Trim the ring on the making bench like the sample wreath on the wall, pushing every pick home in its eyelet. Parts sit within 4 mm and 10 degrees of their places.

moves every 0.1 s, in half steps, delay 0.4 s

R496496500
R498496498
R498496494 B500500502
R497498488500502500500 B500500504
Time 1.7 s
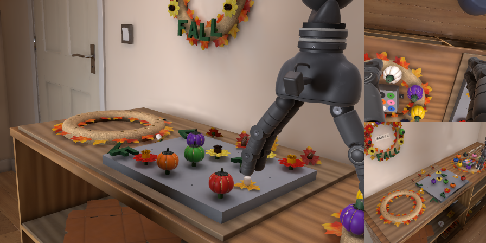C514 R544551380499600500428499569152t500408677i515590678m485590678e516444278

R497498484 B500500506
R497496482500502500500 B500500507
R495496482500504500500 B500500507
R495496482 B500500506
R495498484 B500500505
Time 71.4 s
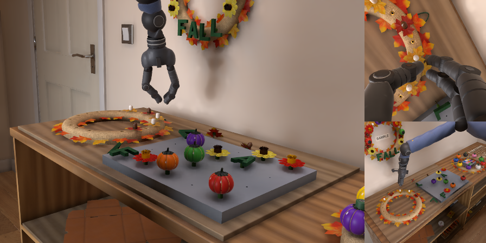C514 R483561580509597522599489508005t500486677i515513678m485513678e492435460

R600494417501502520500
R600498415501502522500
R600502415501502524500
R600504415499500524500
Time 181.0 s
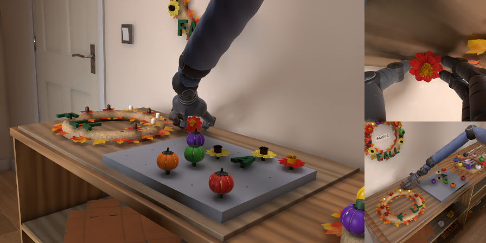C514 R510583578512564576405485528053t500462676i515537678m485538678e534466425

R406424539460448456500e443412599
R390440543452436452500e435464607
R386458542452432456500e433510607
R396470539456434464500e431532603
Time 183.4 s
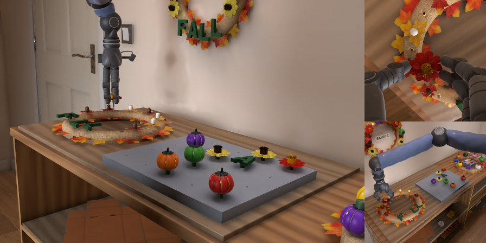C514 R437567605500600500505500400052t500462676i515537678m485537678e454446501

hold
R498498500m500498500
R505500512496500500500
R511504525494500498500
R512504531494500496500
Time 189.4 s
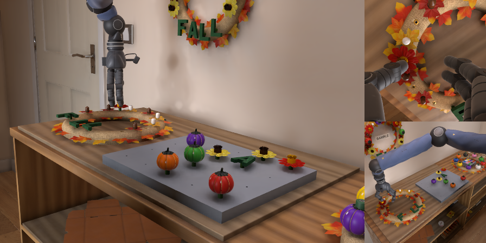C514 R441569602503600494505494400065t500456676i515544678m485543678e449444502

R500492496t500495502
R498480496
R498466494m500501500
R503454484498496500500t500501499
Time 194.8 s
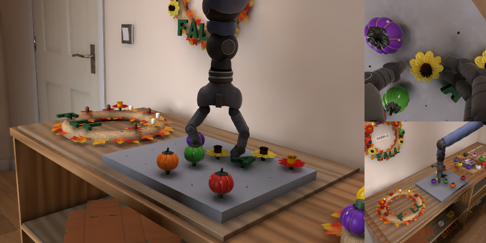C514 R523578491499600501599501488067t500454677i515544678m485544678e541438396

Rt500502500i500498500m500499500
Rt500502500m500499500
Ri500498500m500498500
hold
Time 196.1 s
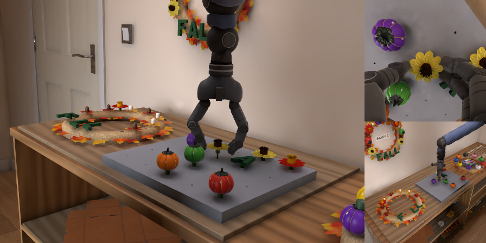C514 R523572491499600501599501488052t500462677i515537678m485537678e541437395

R403448557e476468575
R395458567e472472585
R391466573
R392472575
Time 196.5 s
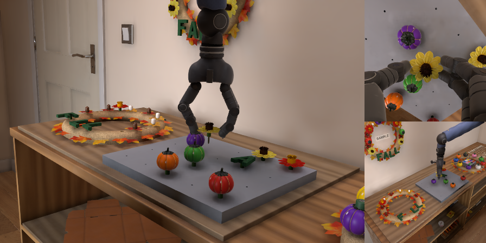C514 R515562494499600501599501488051t500462676i515537678m485536678e541432395

R392478579500500500500
R394484581e451492605
R394488581e445494605
R394488581e443502601
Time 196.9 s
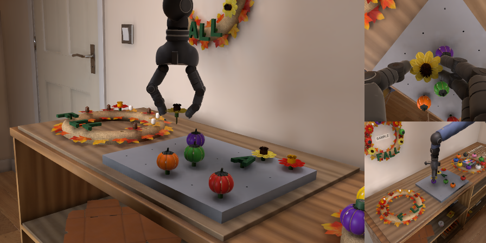C514 R493554508500600500599500488051t500463676i515536678m485536678e534425413

R394492581e439506599
R396496581e433508597
R396500583e429510596
R398502585
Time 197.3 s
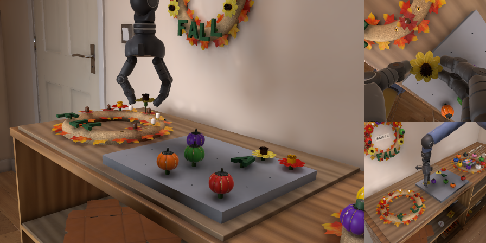C514 R471551525500600500599500488051t500463676i515536678m485536678e523423436

R398502587
R398508585
R400514587502500498500
R404516587
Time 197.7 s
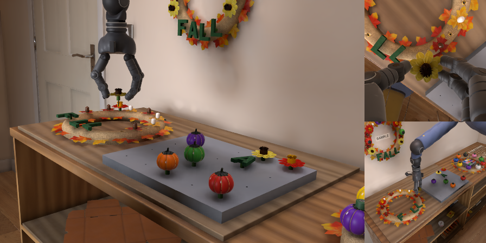C514 R449551543500600499599500488051t500463676i515536678m485536678e508423458

R408524587
R416530582
R434538573
R455540558
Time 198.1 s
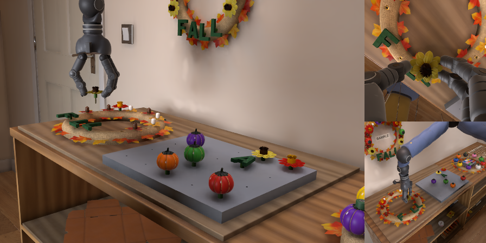C514 R427554562500600499599500488051t500463676i515536678m485536678e489427478

R476538539
R491534522
R500518510
R502504502
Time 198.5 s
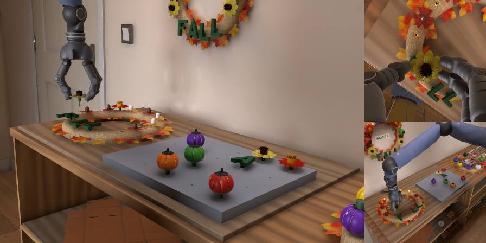C514 R411561579500600499599500487051t500463676i515536678m485536678e469435493

R500498498
hold
hold
hold
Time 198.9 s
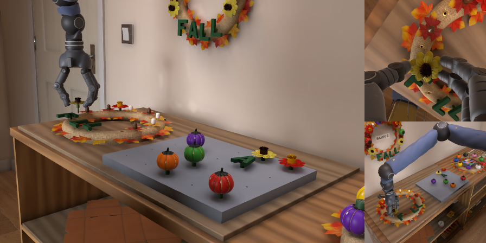C514 R409567584500600499599500487050t500463676i515536678m485536678e462440497

R494500510
R491504522502500498500
R489506531
R489504531502500496500
R491500524
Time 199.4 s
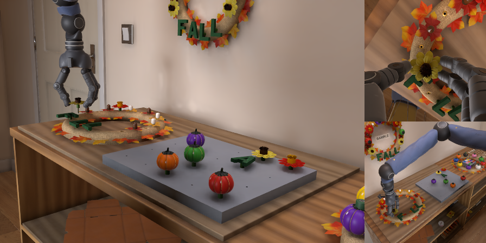C514 R409567584500600500599500487050t500463676i515536678m485536678e462440497

R493500514
R496502506
R496504498
R498506496
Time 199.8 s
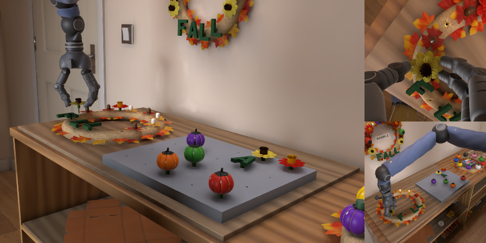C514 R408569590501600500599499487050t500463676i515536678m485536678e456442500

R498508494
R498510496
R498510496
R498506498
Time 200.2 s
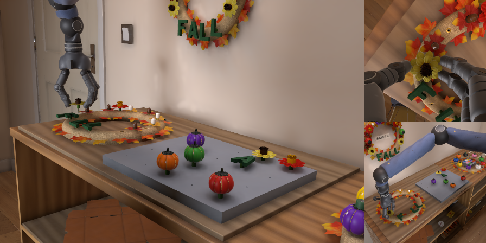C514 R407570592502600501599498487050t500463676i515536678m485536678e454443501

hold
hold
hold
hold
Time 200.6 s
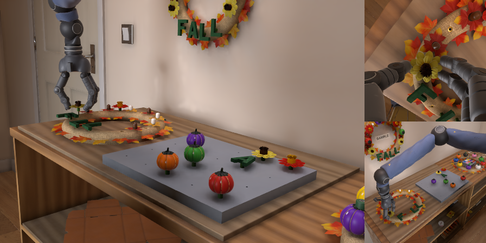C514 R407572591502600501599498487050t500463676i515536678m485536678e454444501

R498504498
R498512498
hold
hold
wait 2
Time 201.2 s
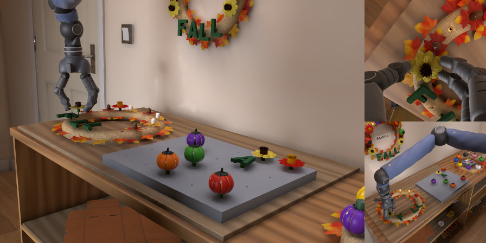C514 R407573591502600501599498487050t500463676i515536678m485536678e454445501

hold
hold
Rt500501500
Rt500499500i500499500m500501500
Rt500498500i500502500m500502500
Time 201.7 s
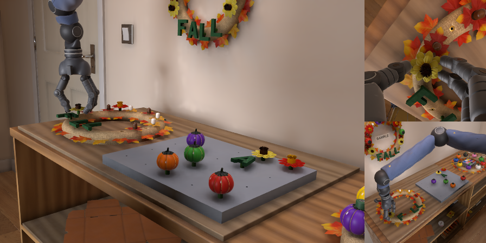C514 R407574591502600501599498487050t500463676i515536678m485536678e454446501

Rt500497500i500503500m500503500
Rt500496500i500505500m500504500
Rt500494500i500506500m500507500
Ri500505500
hold
Ri500502500
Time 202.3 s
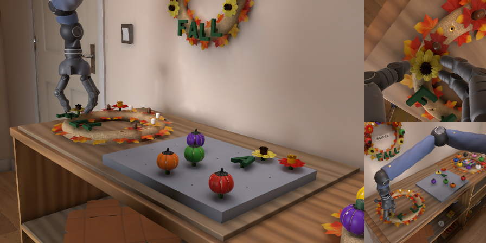C514 R407574591502600501599498487054t500461676i515538678m485538678e454446501

hold
R498488498
R498472498
R498460498
R498460498
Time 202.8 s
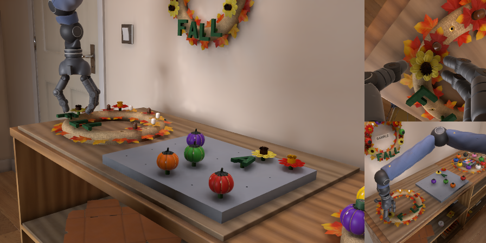C514 R407574591502600501599498487065t500456676i515543678m485544678e454446501

R484470497
R462484494
R447498491
R447502491
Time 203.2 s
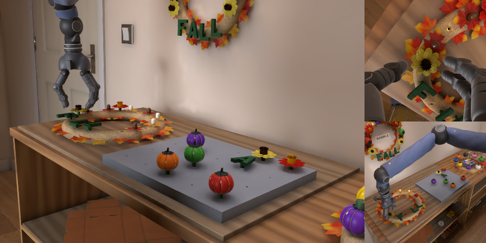C514 R407569591502600501599498488065t500456676i515543678m485544678e455443500

R462508492
R482514495
R496518496
R500518498
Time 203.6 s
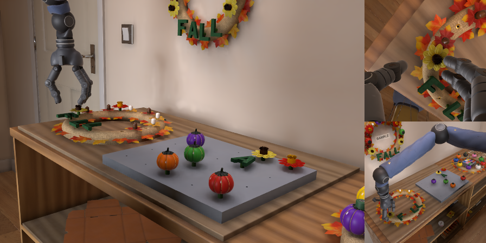C514 R399566590502600501599498488065t500456676i515543678m485544678e452441501

R498516498
R496520498
R498522498i500501502
R498520498i500501503
